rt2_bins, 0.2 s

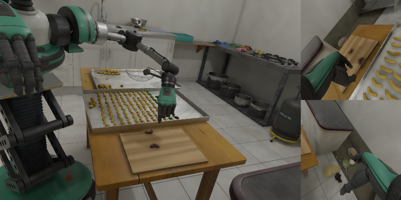R 488 -167 337, 0 0 -100, 100 0 0, 96, tips 15 -12 123, 21 106 124, 4 106 125, -13 107 122, -28 104 102. L 495 339 66, -1 1 -100, -59 81 1, 11, tips 15 -28 124, 15 -66 125, 7 -43 74, -10 -40 66, -22 -39 60. Base. Camera 903 -308 490, -54 74 -41, 76 63 13

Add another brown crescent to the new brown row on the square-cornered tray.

0 128 128 128 128 128 128 0 128 128 128 128 128 128 128 128 128 128 128 128 128 128 128 150 99 128 128 128 151 226 128 128 128 128 128 128 128 128 128 128 128 128 128 128 128 128 128 128
